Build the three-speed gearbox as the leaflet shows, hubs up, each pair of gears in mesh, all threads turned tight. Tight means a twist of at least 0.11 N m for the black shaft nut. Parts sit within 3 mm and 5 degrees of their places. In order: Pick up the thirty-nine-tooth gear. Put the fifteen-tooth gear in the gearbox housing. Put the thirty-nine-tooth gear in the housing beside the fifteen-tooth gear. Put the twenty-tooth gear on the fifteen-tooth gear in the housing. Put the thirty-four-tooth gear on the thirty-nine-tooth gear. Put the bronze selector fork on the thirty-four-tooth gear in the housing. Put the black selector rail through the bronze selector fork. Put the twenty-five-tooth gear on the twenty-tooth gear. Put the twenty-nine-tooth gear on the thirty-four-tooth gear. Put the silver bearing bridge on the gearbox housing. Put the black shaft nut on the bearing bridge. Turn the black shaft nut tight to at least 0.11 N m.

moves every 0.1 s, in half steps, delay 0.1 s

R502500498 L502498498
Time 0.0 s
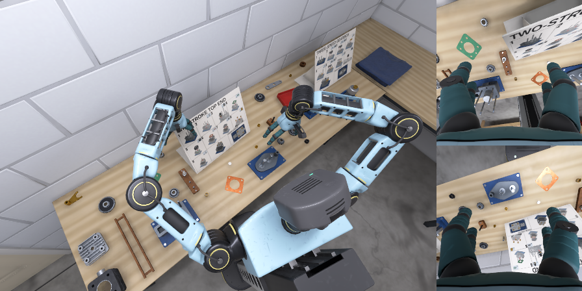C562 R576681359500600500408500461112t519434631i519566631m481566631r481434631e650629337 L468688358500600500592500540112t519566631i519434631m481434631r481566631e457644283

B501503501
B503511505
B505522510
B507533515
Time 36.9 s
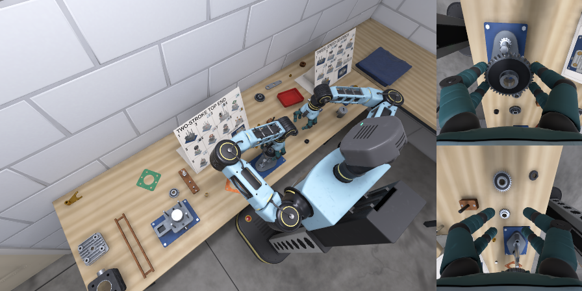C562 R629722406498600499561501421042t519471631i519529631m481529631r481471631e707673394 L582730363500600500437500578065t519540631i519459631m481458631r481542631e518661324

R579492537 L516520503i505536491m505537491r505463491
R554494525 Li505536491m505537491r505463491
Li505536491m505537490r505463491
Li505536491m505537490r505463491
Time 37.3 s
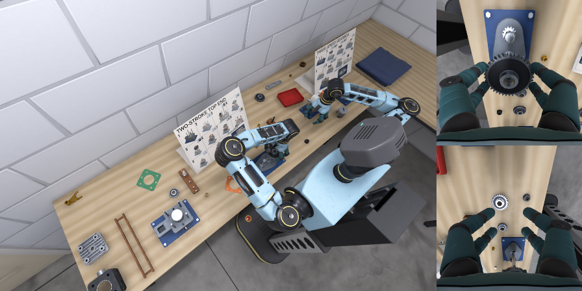C562 R641721412499600500561500421042t519471631i519529631m481529631r481471631e713672386 L585734364500600500439500579065t519540631i519459631m481458631r481542631e520662326

Li505536491m505537491r505462491
Li505536491m505537491r505463491
Li505536492m505537491r505463492
Li505536492m505537491r505463492
Li505536491m505537491r505463491
Li505536491m505537491r505463491
R498498496 L498496496i506536491m505537491r505462491
L496496494i506536491m505537491r506463491
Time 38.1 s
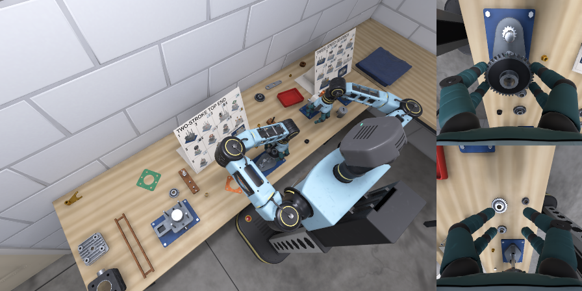C562 R642721412499600500561500421042t519471631i519529631m481529631r481471631e713672386 L585734364501600500439500579065t519540631i519459631m481458631r481542631e520662326

R498498496 Li506536491m506537491r506463491
Li506536492m506537491r506463492
Li506536491m506537491r506463491
Li506536491m506537491r506463491
Li506536491m506537491r506463491
Li506536491m506537491r506463491
L500506496500502500500i506536491m506537491r506463491
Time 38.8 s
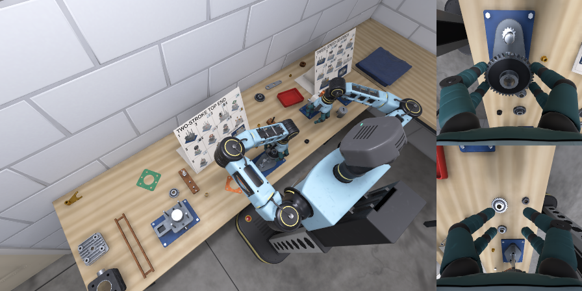C562 R641721412499600500561500421042t519471631i519529631m481529631r481471631e713672386 L584734364501600500439500579065t519540631i519459631m481458631r481542631e519662325

L498518496498504502500i506536491m506537491r506463491
L498526494i506536491m506536491r506463491
L498528496i506536491m506536491r506463491
L500524496500502500500i506536491m506536491r506463491
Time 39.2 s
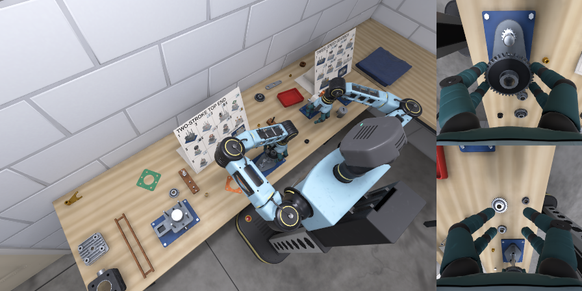C562 R641721412499600500561500421042t519471631i519529631m481529631r481471631e713672386 L584738363500600499440500580065t519540631i519459631m481458631r481542631e520664326

L500522496i506536491m506536491r506463491
L500524496i506536491m506536491r506463491
L500530498i506536491m506536491r506463491
L500544498i506536492m506536491r506463492
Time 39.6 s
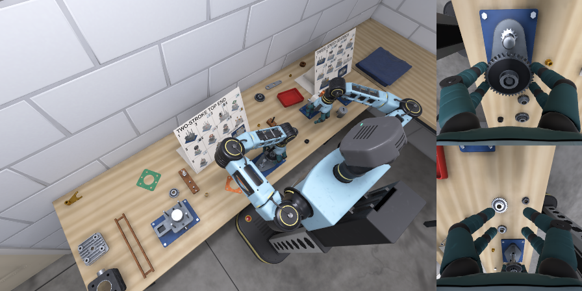C562 R641721412499600500561500421042t519471631i519529631m481529631r481471631e713672386 L584742363500600499440500580065t519540631i519459631m481458631r481542631e520666327

L500556498i506536492m506536491r506463492
L500556498i506536491m506536491r506463491
L500548496i506536491m506537491r506463491e504520506
L500534496i506536491m506537491r506463491e506512506
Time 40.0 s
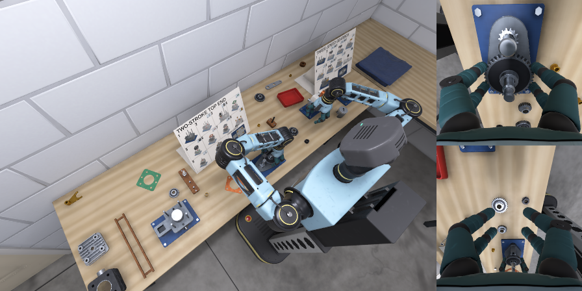C562 R641721412499600500561500421042t519471631i519529631m481529631r481471631e713672386 L584751363500600499440501580065t519540631i519459631m481458631r481542631e521671328

L500524496i506536491m506537491r506463491
R500500496 L500518496i506536491m506537491r506463491
L500514498i506536491m506537491r506463491
L500510498i506536491m506537491r506463491
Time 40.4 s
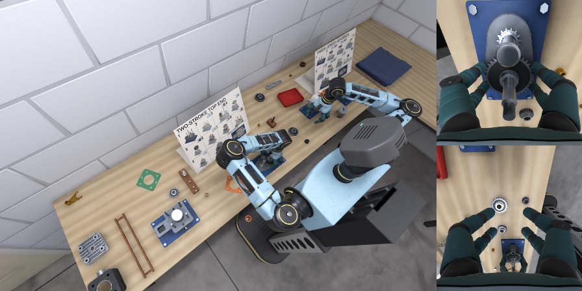C562 R641721412499600500561500421042t519471631i519529631m481529631r481471631e713673386 L584755363500600499440500580065t519540631i519459631m481458631r481542631e521673329

Li506536491m506536491r506463491
Li506536491m506536491r506463491
Lt498478497i506536492m506536491r506463491
Li506536491m506536491r506463491
Li506536491m506537491r506463491
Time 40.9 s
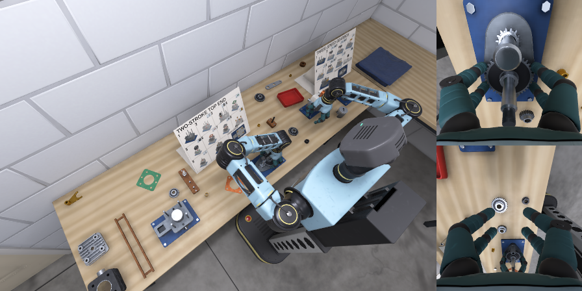C562 R641721412499600500561500421042t519471631i519529631m481529631r481471631e713673386 L584756363500600500440500580065t519540631i519459631m481458631r481542631e522673329

L500500498t499481498i505531494m505532494r505468494
Lt500492500i502513499m502514499r502486499
Lt501501500i500499500m500499500r500501500
Lt500503500i500497500m500497500r500503500
Lt500504500i500495500m500496500r500505500
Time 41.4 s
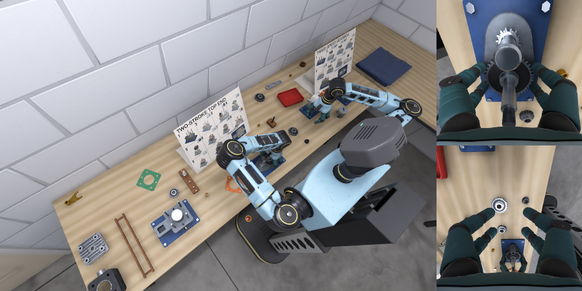C562 R641721412499600500561500421042t519471631i519529631m481529631r481471631e713673386 L584756363500600500440500580070t518542631i519457631m481456631r481544631e522673329

Lt500509500i500491500m500492500r500509500
Lt500509500m500492500r500507500
Lt500506500i500495500m500496500r500504500
Lt500501500i500499500
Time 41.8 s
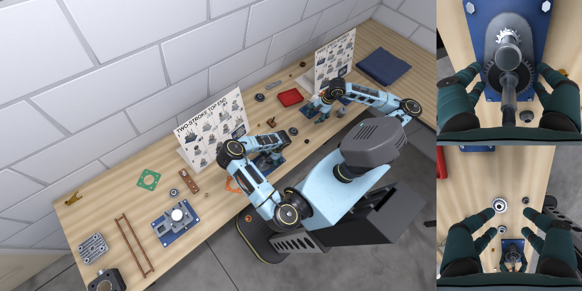C562 R641721412499600500561500421042t519471631i519529631m481529631r481471631e713673386 L584756363500600499440500580086t518551631i519449631m481449631r481551631e522673329

Lm500501500
R498498498 L500498496
R485502491 L500488496
R469510484 L500476498t500497500i500504500m500504500r500496500
R446520471 L500454498t500488500i500512500m500512500r500488500
R425528463 L500436498i500512500m500512500r500488500
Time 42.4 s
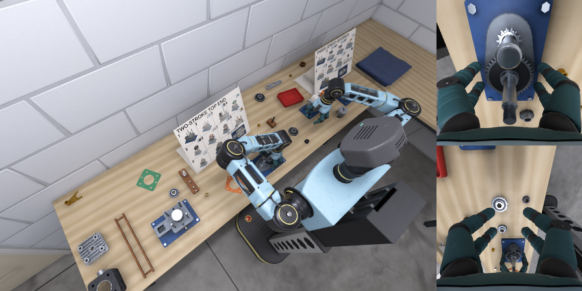C562 R639722411499600500561500421042t519471631i519529631m481529631r481471631e711673389 L584754363500600500440500580082t518549631i519451631m481451631r481549631e521672328

R405534452 L498416496500492500500t500488500i500512500m500512500r500488500
R392540445 L492402495500484500500t500488500i500512500m500512500r500488500
R392542445e401516577 L477402483500470500500t500488500i500512500m500512500r500488500e476446469
R400544448 L454408473500458500500t500488500i500512500m500512500r500488500
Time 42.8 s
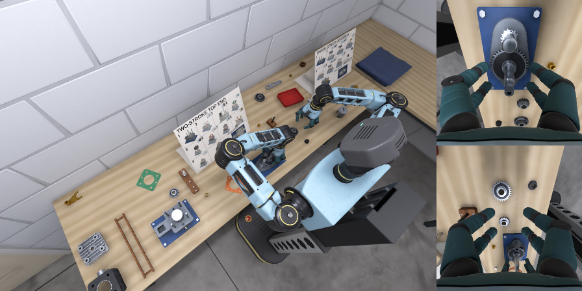C562 R624728404500600500561500421042t519471631i519529631m481529631r481471631e698676401 L583741363500600500436500577053t518534631i519465631m481465631r481535631e519665325

R419556457 L423424455500444500500t500497499i500504499m500504499r500496499
R434574464 L394438439500432500500t500490498i500515497m500515497r500485497
R452588475 L369456426500422500500t500498500i500503500m500502500r500497500
R469596482 L357468419498416500500t500491498i500513497m500513497r500487497e418484343
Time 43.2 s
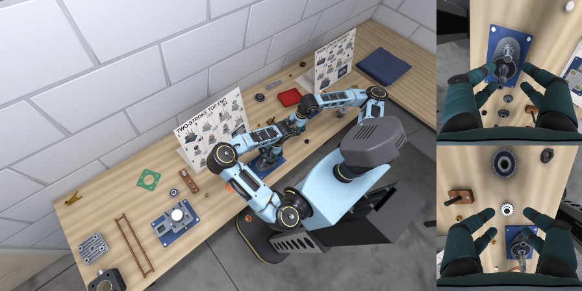C562 R611738398500600500561500421042t519471631i519529631m481529631r481471631e685680409 L571729356500600501416500554031t518524630i519476630m481476630r481524630e507659310

R483586489 L350478413498414500500t500502501i500498501m500498501r500502501
R494570494 L348482414498414500500
R498546496 L350484411498414502500
L348484412498414502500
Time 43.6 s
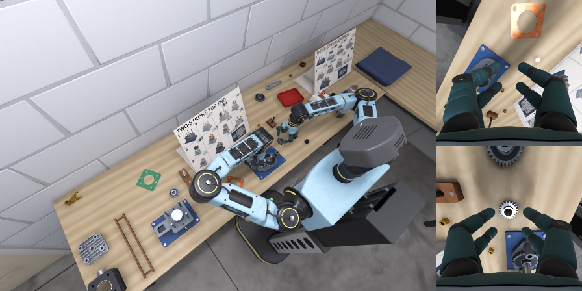C562 R608751396500600499561500421042t519471631i519529631m481529631r481471631e682684409 L547725344501600501401500511029t518523631i519478630m481478630r481522630e497660282

L348484412498414502500
L350484413498414500500
L363486421498420500500
L377488430498430502500
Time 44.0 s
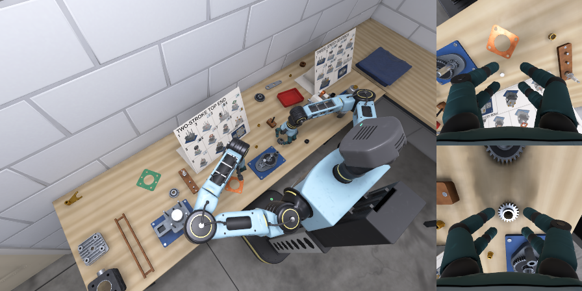C562 R607753396499600500561500421042t519471631i519529631m481529631r481471631e682685409 L523722331501600501406501465031t518524631i519477631m481476631r481524631e498666255

L402490442498444502500
L425492455498456502500
L452496469498470502500
hold
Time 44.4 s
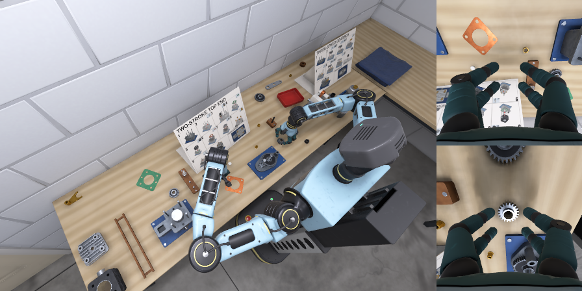C562 R607753396499600500561500421042t519471631i519529631m481529631r481471631e682685409 L507721322500600501421501438031t518524631i519477631m481476631r481524631e501670245

hold
hold
hold
hold
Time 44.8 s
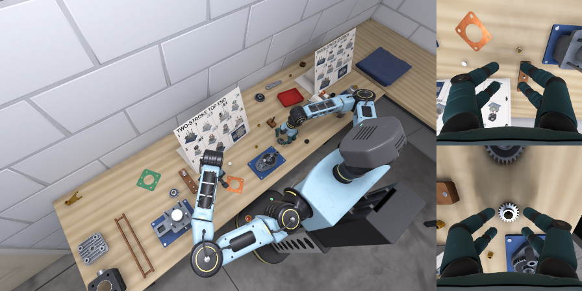C562 R607753396499600500561500421042t519471631i519529631m481529631r481471631e682685409 L505721321500600500424500435031t518524631i519477631m481476631r481524631e502671244

hold
R502500500 L502498500
R504500500 L502498502
hold
hold
R502500500
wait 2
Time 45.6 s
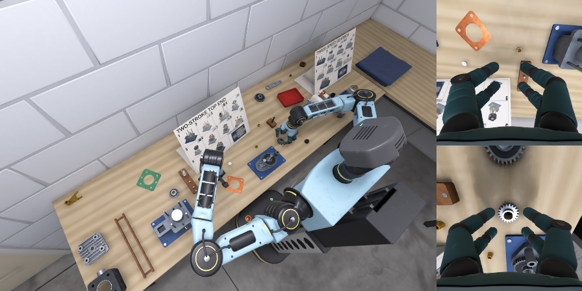C562 R608753397499600500561500421042t519471631i519529631m481529631r481471631e682685409 L505721321500600500424500435031t518524631i519477631m481476631r481524631e502670245

R500516500
R498532500502500498500
R498544500
R498546500
R500540500
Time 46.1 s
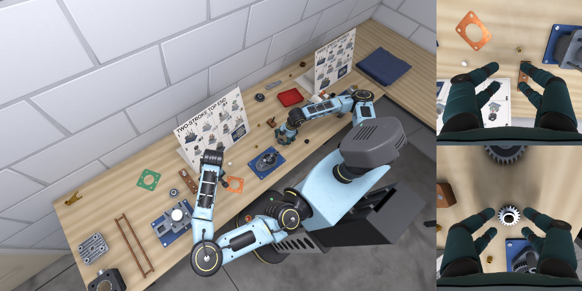C562 R607758397500600500561500421042t519471631i519529631m481529631r481471631e681687409 L505721321500600500424500435031t518524631i519477631m481476631r481524631e502670245

R502528500
R502516498
R502508498
Rm500501500
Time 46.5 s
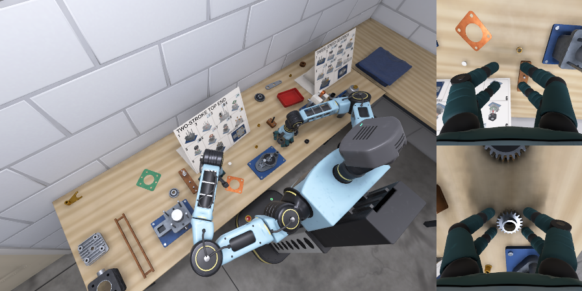C562 R607762397500600500561500421042t519471631i519529631m481529631r481470631e680688409 L505720321500600500424500435031t518524631i519477631m481476631r481524631e502670245

Rt500506500i500494500m500495500r500506500
Rt500512500i500488500m500489500r500512500 L502500500
Rt500512500
Rt500510500i500488500m500488500r500512500
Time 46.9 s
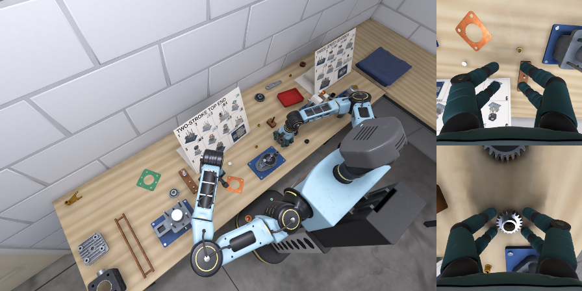C562 R607762397500600500561500421030t519478631i519524631m481524631r481475631e680688409 L505721321500600500424500435031t518524631i519477631m481476631r481524631e502670245

Rt500503499i500495499m500495499r500505499
Rt500511495i500482493m500482493r500516494
Rt500519491i500470485m500470485r500528486
Rt500521489i500467482m500466482r500531483
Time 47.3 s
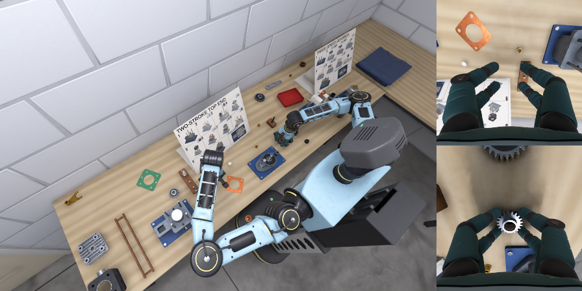C562 R607762397500600500561500421020t519483630i519519631m481521631r481480631e680688409 L505721321500600500424500435031t518524631i519477631m481476631r481524631e502670245

Rt499519491i500471485r500531484
R502498500t499516492i500472485m500469484
R502492500t498515493
R502484500
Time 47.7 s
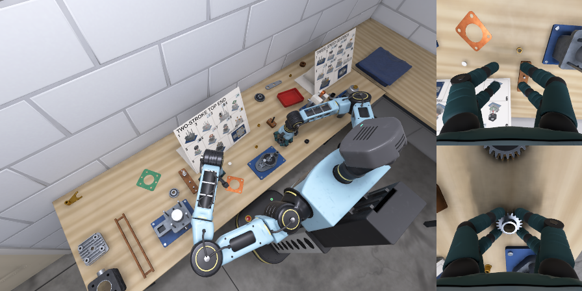C562 R607763397500600500561500421014t520486628i519516629m481520630r481480630e680688409 L505721321500600500424500435031t518524631i519477631m481476631r481524631e502670245

R502478498
R502472498
R502470498
hold
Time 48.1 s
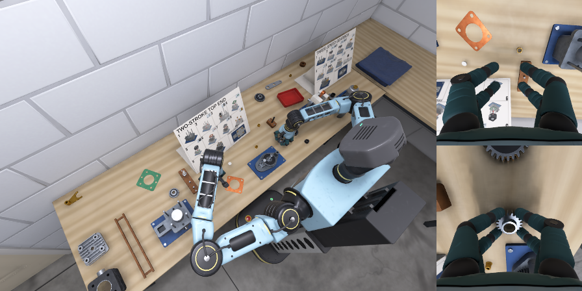C562 R607759397500600501561500421014t520486628i519516629m481520630r481480630e681687409 L505721321500600500424500435031t518524631i519477631m481476631r481524631e502670245

hold
hold
R502496498
hold
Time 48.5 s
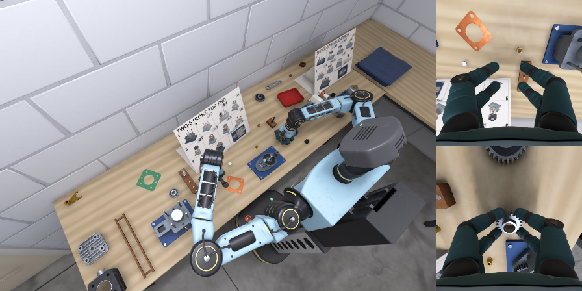C562 R607757397500600501561500421014t520486628i519516629m481520630r481480630e681686409 L505721321500600500424500435031t518524631i519477631m481476631r481524631e502670245

hold
R498478498
R494454496
R479430487e483476511
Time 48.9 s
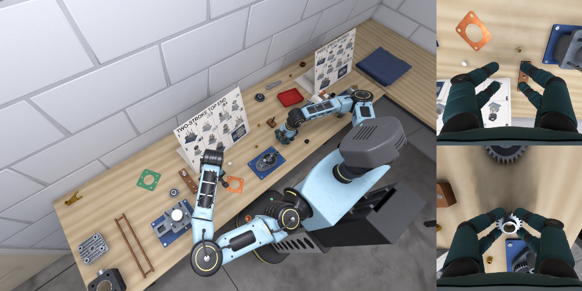C562 R607754397500600501561500421014t520486628i519516629m481520630r481480630e681686410 L505721321500600500424500435031t518524631i519477631m481476631r481524631e502670245

R462418474498498502500
R433420456
R408430438
R392442415
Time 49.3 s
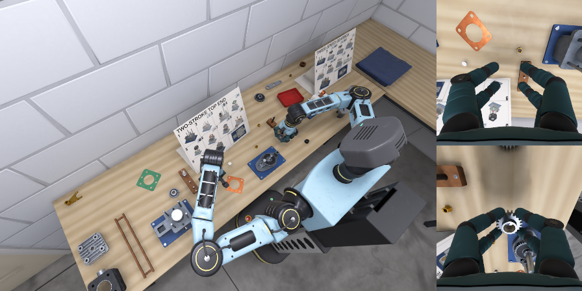C562 R598742391500600500561500421014t520486628i519516629m481520630r481480630e671683413 L505721321500600500424499435031t518524631i519477631m481476631r481524631e502670245

R387450393498500500500
R400456372e341496496
R419460361498500502500e349492482
R441468367
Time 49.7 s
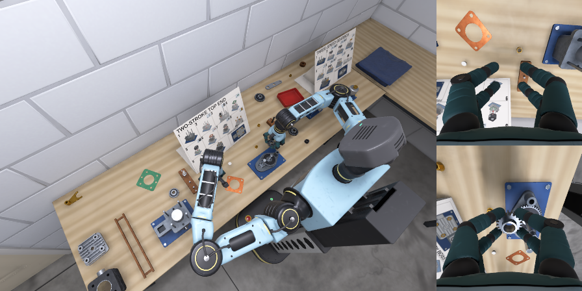C562 R581735373500600500561500421014t520486628i519516629m481520630r481480630e646682413 L505721321500600500424499435031t518524631i519477631m481476631r481524631e502670245

R458480380
R472496410
R484508437
R492512464
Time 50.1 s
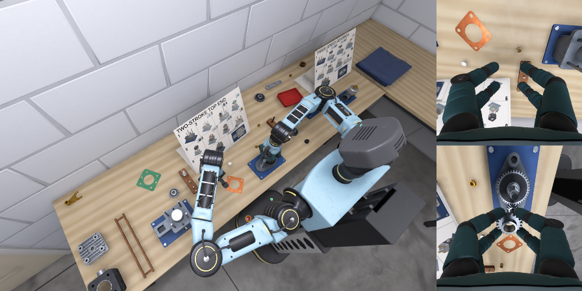C562 R575733357500600500561500421014t520486628i519516629m481520630r481480630e631682409 L505721321500600500424500435031t518524631i519477631m481476631r481524631e502670245

R499508482498500502500t499514494
hold
hold
R502498500
